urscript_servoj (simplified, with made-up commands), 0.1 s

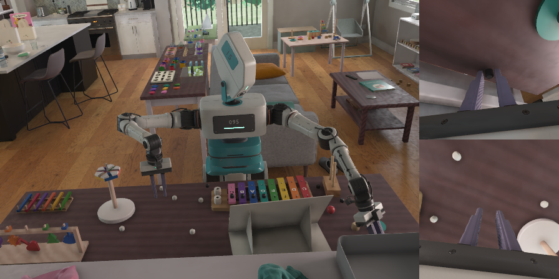R joints 116 65 -109 103 -79 92 26, 440 -349 889, 0 0 -100, 19 -98 0, 29. L joints 87 37 -109 34 85 -53 -136, 698 536 760, 39 31 -86, -63 78 0, 23. Torso joints 248. Base. Camera 1806 -52 1830, -89 -4 -45, -1 100 -7
right: servoj([2.0187, 1.1281, -1.8947, 1.7977, -1.3720, 1.6093, 0.4482])
right: rq_move(197)
left: servoj([1.5106, 0.6513, -1.8946, 0.6014, 1.4797, -0.9168, -2.3762])
left: rq_move(208)
set_torso([0.248])
set_base([0.000, 0.000, 0.0000])

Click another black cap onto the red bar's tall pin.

left: rq_move(254)
set_base([0.000, 0.000, 0.0003])
